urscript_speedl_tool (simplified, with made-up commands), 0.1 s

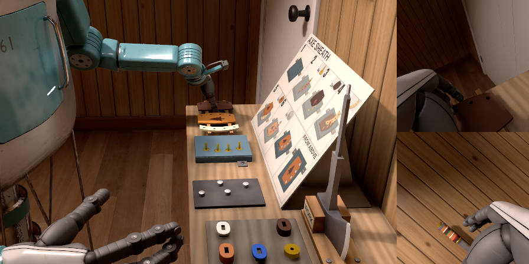R -75 299 387, 65 -9 75, 75 -5 -66, 96, tips 15 -12 123, 21 106 124, 4 106 125. L 45 529 1236, 34 94 3, 10 -1 -100, 53, tips 15 0 124, 15 -93 126, 7 -44 74. Base. Camera 552, 0 45 89, 100 1 0

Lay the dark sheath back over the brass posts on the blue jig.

right: speedl(in_tool([0.000, 0.000, 0.000, 0.00, 0.00, 0.00]), a=5)
right: rq_move(0)
right: set_thumb([0.000, 0.000, 0.000])
right: set_index([0.000, 0.000, 0.000])
right: set_middle([0.000, 0.000, 0.000])
left: speedl(in_tool([0.000, 0.000, 0.000, 0.00, 0.00, 0.00]), a=5)
left: rq_move(130)
left: set_thumb([0.000, -0.013, 0.000])
left: set_index([0.000, 0.010, 0.000])
left: set_middle([0.000, 0.000, 0.000])
set_base([0.000, 0.000, 0.00])
